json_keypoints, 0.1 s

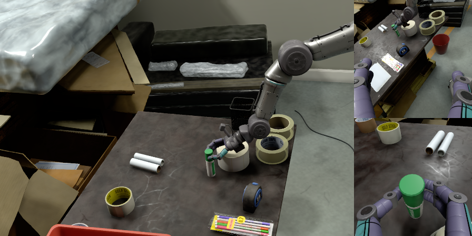R 478 -366 87, 82 -33 -47, -37 -93 0, 18, tips 0 -15 96, 8 14 97, -8 15 96. L 315 105 295, 9 -87 -48, -93 11 -36, 83, tips 0 50 96, 8 -49 97, -8 -49 97. Camera 891 536 925, -28 -77 -57, -90 42 -14
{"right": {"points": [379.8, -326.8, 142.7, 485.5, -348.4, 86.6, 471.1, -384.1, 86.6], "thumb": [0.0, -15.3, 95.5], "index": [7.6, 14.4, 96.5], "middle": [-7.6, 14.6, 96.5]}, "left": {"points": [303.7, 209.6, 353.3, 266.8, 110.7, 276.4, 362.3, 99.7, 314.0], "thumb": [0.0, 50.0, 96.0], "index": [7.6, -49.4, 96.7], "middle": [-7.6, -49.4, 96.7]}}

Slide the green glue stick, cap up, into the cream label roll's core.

{"right": {"points": [377.9, -328.8, 164.1, 480.5, -356.7, 107.3, 471.6, -379.0, 107.1], "thumb": [0.0, 4.5, 86.1], "index": [7.6, -1.5, 90.5], "middle": [-7.6, -1.4, 90.5]}, "left": {"points": [303.5, 209.6, 353.4, 266.6, 110.7, 276.4, 362.1, 99.7, 314.0]}}
